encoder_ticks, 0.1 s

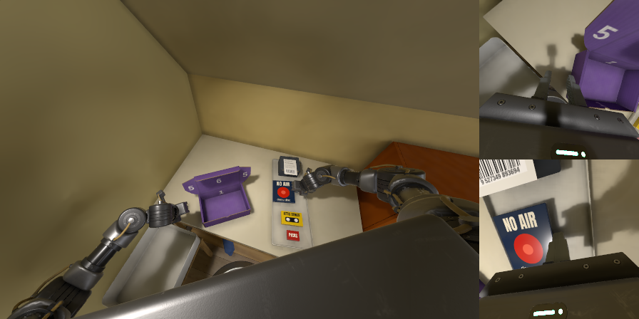R joints 38 50 -82 72 -31 -22 117, 473 -445 32, 27 -1 -96, -33 -94 -8, 0. L joints 17 29 -42 104 -48 -65 101, 467 178 138, 43 -10 -90, 6 -99 14, 30. Torso joints 946. Base. Camera 123 -19 876, 61 -15 -78, -24 -97 0
2483,2613,1112,2865,1697,1796,3377,0,2243,2374,1565,3227,1498,1311,3201,30,946,0,0,2048

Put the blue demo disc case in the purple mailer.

2472,2652,1136,2903,1718,1861,3381,0,2243,2375,1564,3226,1499,1312,3200,30,946,0,0,2048
